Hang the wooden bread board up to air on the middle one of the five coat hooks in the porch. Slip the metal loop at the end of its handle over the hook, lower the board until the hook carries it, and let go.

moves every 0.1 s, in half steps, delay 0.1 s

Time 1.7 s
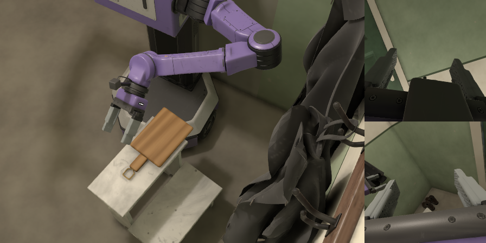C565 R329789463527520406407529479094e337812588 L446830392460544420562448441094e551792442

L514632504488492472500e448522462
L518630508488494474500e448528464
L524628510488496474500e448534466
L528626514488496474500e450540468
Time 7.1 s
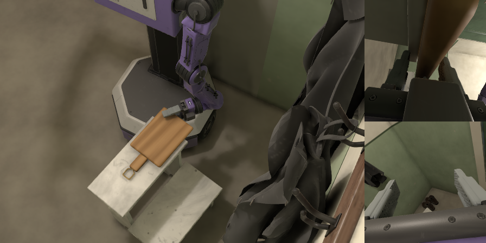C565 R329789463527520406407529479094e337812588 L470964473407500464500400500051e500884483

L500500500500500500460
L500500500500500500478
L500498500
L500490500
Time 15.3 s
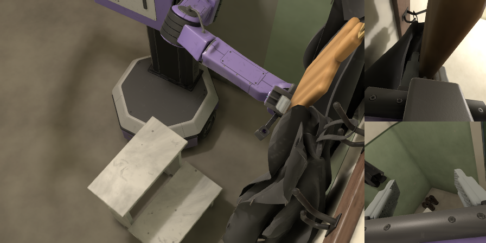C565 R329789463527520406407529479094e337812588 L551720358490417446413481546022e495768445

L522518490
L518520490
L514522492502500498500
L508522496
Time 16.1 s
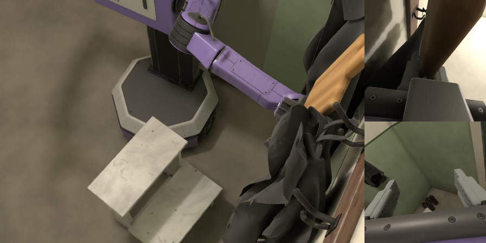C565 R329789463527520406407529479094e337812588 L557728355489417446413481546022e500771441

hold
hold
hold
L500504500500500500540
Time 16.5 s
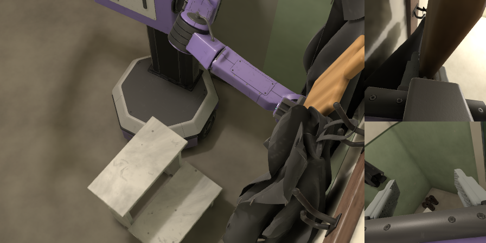C565 R329789463527520406407529479094e337812588 L556728355489417445413481546022e500771441

L500504500500500500540
L500504500500500500540
L500500500500500500533
hold
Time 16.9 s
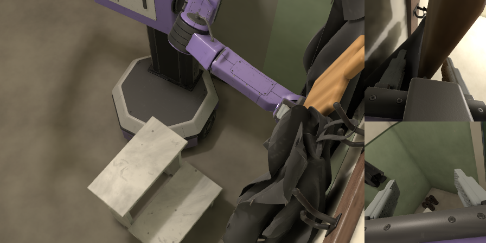C565 R329789463527520406407529479094e337812588 L556729355490417445413481546062e499771441

hold
hold
hold
L500502502
L494520506496500502500
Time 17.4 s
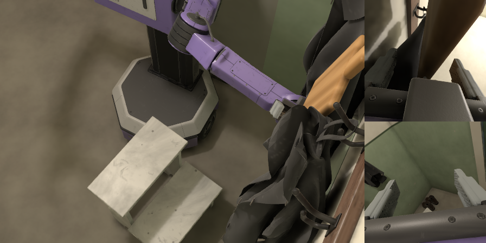C565 R329789463527520406407529479094e337812588 L556729355490417445413481546094e499771441

L486542512492498504500e488500502
L470564522488498506500
L450574534484496508500
L428562546484496508500
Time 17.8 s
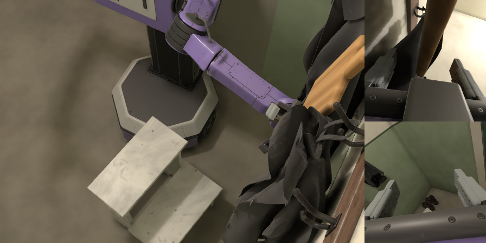C565 R329789463527520406407529479094e337812588 L554735357492415449413480546094e497771442

L412542555484496508500e428490536
L402514559486498506500e424482550
L400496559486498506500e426482556
L412484551e434486554
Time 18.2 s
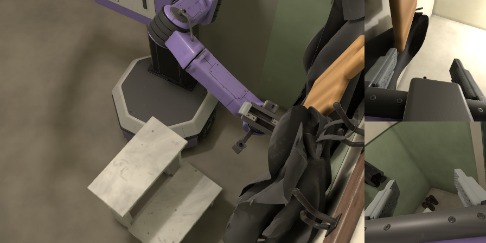C565 R329789463527520406407529479094e337812588 L540744366498410456413480546094e485770447

L430484540492500502500e448490548
L458488524
hold
hold
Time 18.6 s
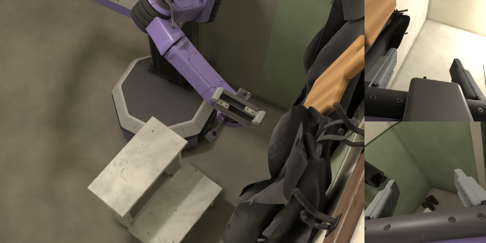C565 R328789463527520406407529479094e337812588 L526742374499408461413481546094e475767456

hold
hold
L498498500
hold
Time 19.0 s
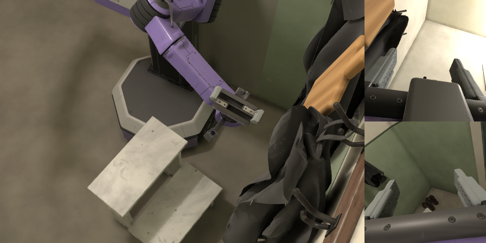C565 R329789463527520406407529479094e337812588 L526742374499408461413481546094e474767457

hold
hold
hold
hold
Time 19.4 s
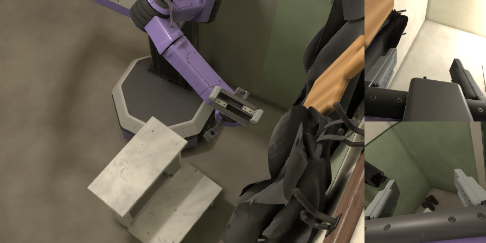C565 R329789463527520406407529479094e337812588 L526742374499408461413481546094e474767457

hold
hold
hold
hold
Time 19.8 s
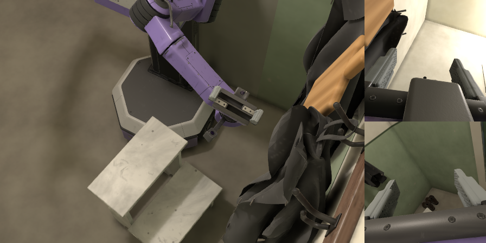C565 R329789463527520406407529479094e337812588 L526742374499408461413481546094e474767457

done
